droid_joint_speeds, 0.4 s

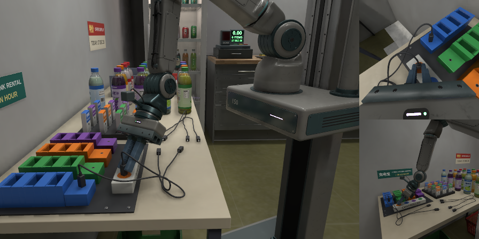R joints 13 51 18 121 -26 -25 -12, 591 96 56, 54 36 -76, 56 -83 0, 12. Torso joints 591. Base. Camera 707 685 357, -38 -87 -30, -92 40 0

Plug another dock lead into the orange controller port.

[0.01, 0.00, 0.00, 0.00, -0.01, 0.01, 0.00, 0.77, 0.001, 0.000, 0.000, 0.000]
